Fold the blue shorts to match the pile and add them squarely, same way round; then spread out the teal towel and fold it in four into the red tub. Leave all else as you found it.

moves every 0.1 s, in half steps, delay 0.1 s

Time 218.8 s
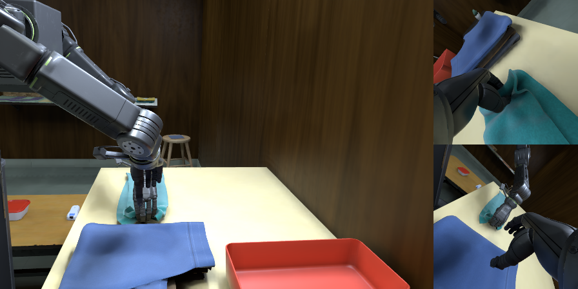C513 R460576443499599515492485599064t512501605i518578605m503578605r489578602l477577591e407494398 L449611489497599515484484597002t512462601i514447604m503449604r489451603l477450592e414540567

hold
Lt506472482r500501499
Li503522491r500502499l500501500
Lt506471481
Lm501509496
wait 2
L498492510496498498500
L496480514493498498500
L496468520490500498500
L494458524487500498500m500510496
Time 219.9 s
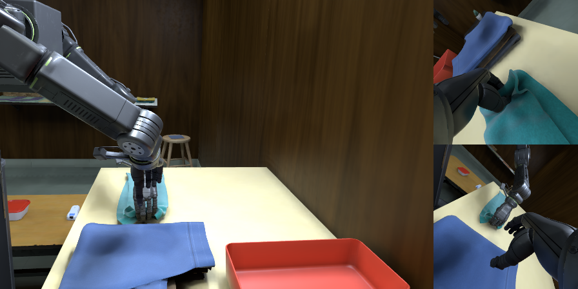C513 R460576443499599515492485599064t512501605i518578605m503578605r489578602l477577591e407494398 L449610490498599513483486598001t512462601i514447605m503449604r489452602l477451592e414540570

L492450531485500498500l499501500
L492442536483500496500
L491438545482500497500t507471481i503523491r500501500
L489436549482500497500e497484582
L489438552483500499500e493484580
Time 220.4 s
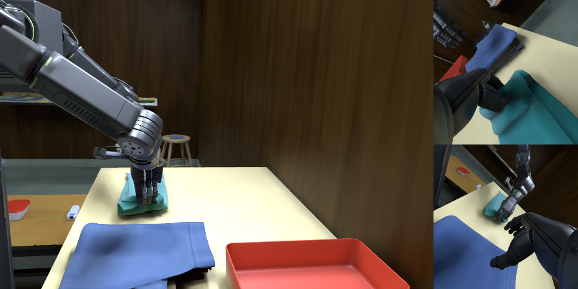C513 R460576443499599515492485599064t512501605i518578605m503578605r489578602l477577591e407494398 L448599496500600503483497599001t512462601i515447605m502449605r489453602l476452592e413539585

L491442550483500499500t506470480r500501500e491484574
L491446550483500499500i500524489m502511495l500501500
L489450549483500499500r500501500
L489452552482500497500
L489456549483500499500r500501500
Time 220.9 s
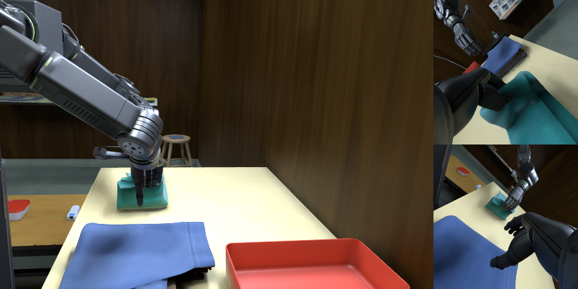C513 R460576443499599515492485599064t512501605i518578605m503578605r489578602l477577591e406494398 L446589505502600491483509598001t515462601i519447606m504449605r489453602l476453592e410537599

L492470536
L494482521
L497492508497500500500i497524489
hold
hold
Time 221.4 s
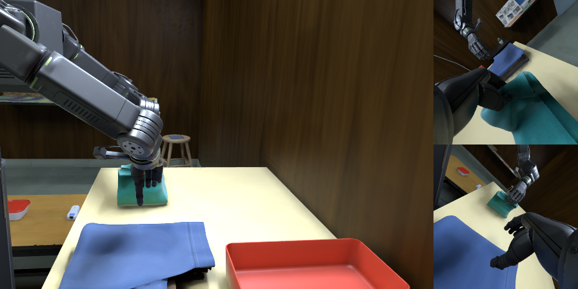C513 R460576443499599515492485599064t512501605i518578605m503578605r489578602l477577591e406494398 L446584511503599485483515597001t515461601i519447606m504449605r489454602l477453592e407535605

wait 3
L497500503
hold
hold
R495498515497498500500 L494482518496502498500
R494498529497496500500 L492464533490502498500
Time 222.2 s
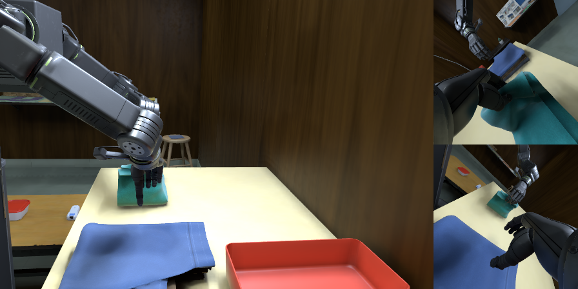C513 R460576443499599514492486599064t512501605i518578605m503578605r489578602l477577591e407494398 L445584511503599485483516597001t515461601i519447606m504449605r489454602l477453592e407535606

R491498542497496500500 L489450552487500498500
R488498547497496500500 L487448561485500498500
R488500550497496500500 L487454570485500498500
R486500552497496500500 L486460573485500498500
R488500553497496500500 L484464583483500499500
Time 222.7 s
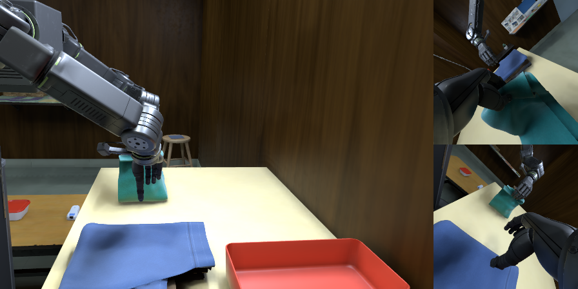C513 R458576452499599512489488599064t512501605i518578605m503578605r489578602l477577591e409494399 L444574522505597475484525595001t515461601i519447606m504449605r489454602l477453592e400531618

R488500553497496500500 L483470594482500497500
R488502556497496500500 L482476601479500497500
R488502556497496500500 L481482604479500497500i497525489
R487502559497496500500 L482494598479500497500
R487502559497496500500 L484504588482500497500r500501500
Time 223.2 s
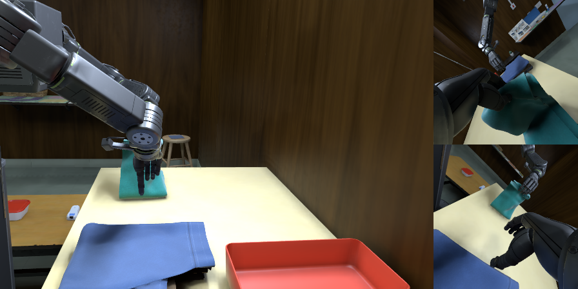C513 R456577463498600510487490599064t512501605i518578605m503578605r489578602l477577591e413494401 L440569540507593463484538591000t515461601i519446606m504449605r489454602l477453592e386527631

R487504561 L486518578485500498500
R486506563497498500500 L488528571487500498500l500501500e450500519
R486510563 L487536567489500499500
R484512564496498498500 L488542569487500498500
R485514566 L484556573487500498500
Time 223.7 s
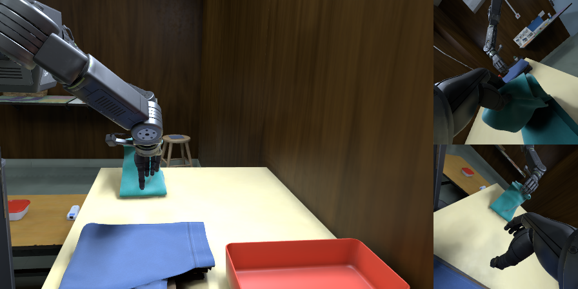C513 R454578475498600507485492599064t512501605i518578605m503578605r489578602l477577591e419494405 L438575555508589454485547587000t515460601i519446606m504449605r489455602l477454592e375527635

R485514568 L485568577487500498500
R484516570499498498500 L485578577487500498500
R482518571497498500500 L487582570487500498500
R484520573 L489574557
R485520574497498500500e549514553 L490564543493500498500
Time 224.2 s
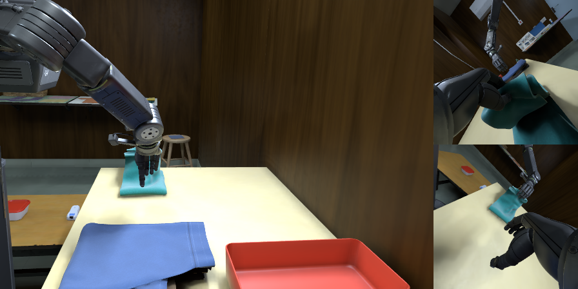C513 R451582488499600505484495599064t512501605i518578605m503578605r489578602l477577591e428495413 L436589569509584446486554583000t515460601i519446606m504449605r489455602l477454592e368533633

R483522575e543518550 L493552532
R482522577497498497500e547518560 L494544524497500500500
R483524578 L494536518497500500500
R483524575 L495526512
R488516556499500498500 L495516507
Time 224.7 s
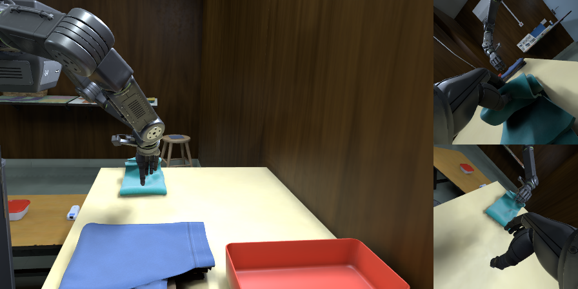C513 R449587503499600503483497598064t512501605i518578605m503578605r489578602l477577591e438497425 L435598574509582444486557581000t515460601i519446606m504449605r489455602l477454592e368537630

R491508532 L497508503
hold
R496500501500500500500
hold
hold
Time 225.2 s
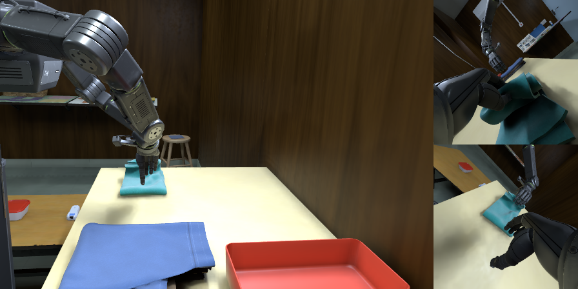C513 R448588507499600503483497598064t512501605i518578605m503578605r489578602l477577591e440497429 L435599574509582444486557581000t515460601i519446606m504449605r489455602l477454592e368538630

hold
hold
L500498497499500498500
hold
L500498497
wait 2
L498506501503500500500
L498514504506500500500
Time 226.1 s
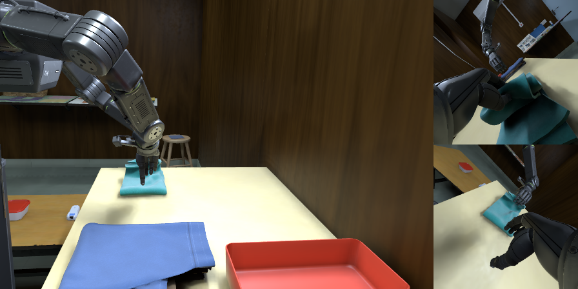C513 R448588507499600503483497598064t512501605i518578605m503578605r489578602l477577591e440497429 L435599574510582444486557581000t515460601i519446606m504449605r489455602l477454592e369538629

L498520507507500502500e511498498
L498522507510500502500
L498522507510500502500
L500520506513500502500
R497498500 L500518506513500502500
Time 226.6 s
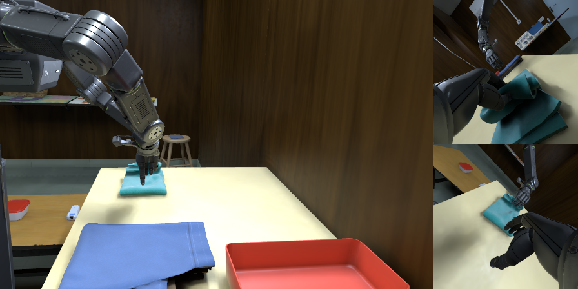C513 R448588507499600503483497598064t512501605i518578605m503578605r489578602l477577591e440497429 L435603575509585448486553584000t515460601i519446606m504449605r489455602l477454592e370538629

L500516506513500502500t504472481
L498510507513500502500t502479489i498521492m500510496r500499500l500499500
L497504508513500502500t499498499i498511497m500504499r500496500l500495500
L497496508511500501500t498512503i499502499m500499500r500493500l500493500
L497494508511500501500t498512503i498503499m500501499r501495500
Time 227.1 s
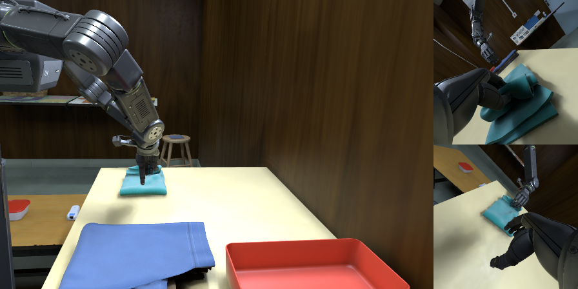C513 R448588507499600503483497598064t512501605i518578605m503578605r489578602l477577591e440497429 L435606577507589455485545588002t515462602i519446606m504448606r489452602l477451592e371537630

L498492510511500501500t498518502i499498498m500495499r500492500l500493500
L496494511511500501500t498511501i499500499m499498499r500498500l500497500
L496494511511500501500t499511500i500494500m500493500r500493500l500493500
L497494508511500501500t500502500i500497500m500497500r500497500l500497500
L497494508513500502500t501504500i500492501m500492501r500492500l500492500
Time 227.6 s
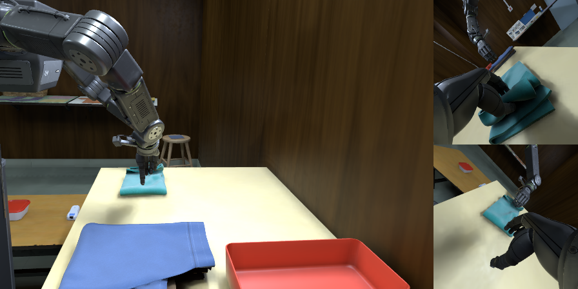C513 R448588507499600503483497598064t512501605i518578605m503578605r489578602l477577591e440497429 L435605579507592462485538591024t512481604i517445605m503444605r489444602l477442592e370534632

L497494508513500502500t501500500i500497500m500497500r500497500l500497500
L498494510511500504500t500505500i500492500m500493500r500493500l500492500
L497496508510500502500t500501500i500498500m500499500r500498500l500498500
L495496510510500502500t500506500i500493500m500494500r500493500l500493500
L495496510511500501500t500502500i500498500m500498500r500498500l500499500
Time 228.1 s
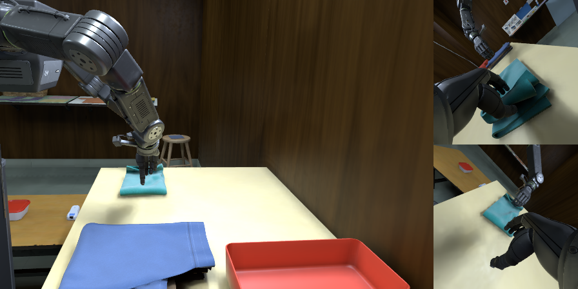C513 R448588507499600503483497598064t512501605i518578605m503578605r489578602l477577591e440497429 L434604581505595469484531594034t512484604i517437605m503437605r489437603l477435592e370531634

L498496510511500501500t500507500i500493500m500493500r500493500l500493500
L497496508511500501500t500502500i500499500m500499500r500499500l500498500
L497498508511500501500t500507500i500494500m500494500r500494500l500494499
L497498508510500502500t500510500i500491500m500490500r500491500l501494499
L497498505507500502500
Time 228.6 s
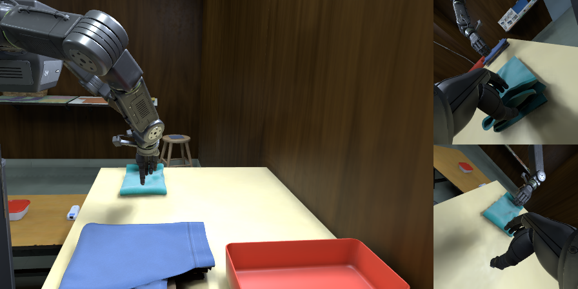C513 R448588507499600503483497598064t512501605i518578605m503578605r489578602l477577591e440497429 L434604584504597477484523596047t512491605i517430605m503431605r489430603l477428592e370529635

hold
L498498501503500500500l500497499
hold
hold
hold
